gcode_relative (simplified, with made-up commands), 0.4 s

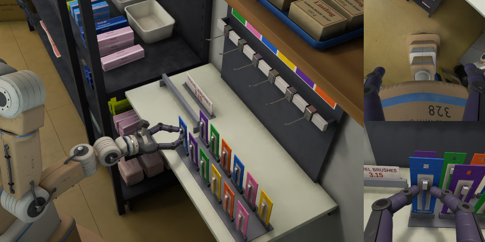R 360 -511 103, 80 -57 -18, -58 -81 0, 15, tips 0 -16 146, 0 16 146. L 283 -26 437, 0 0 -100, 0 -100 0, 126, tips 0 75 146, 0 -74 147. Base. Camera -442 -917 1124, 61 30 -73, 45 -89 1

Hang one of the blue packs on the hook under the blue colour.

T1 G91 G1 X6.9 Y-4.9 Z59.8 A0.0 B0.0 C0.0 S0.6
